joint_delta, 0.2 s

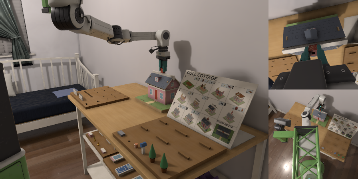R joints -9 74 75 44 -69 -89 -4, 950 -182 1036, 0 0 -100, -48 -88 0, 25. Torso joints 572. Base. Camera -332 -711 1314, 82 49 -29, 50 -86 -3

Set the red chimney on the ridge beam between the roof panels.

R500499500499500501501519 B500500500
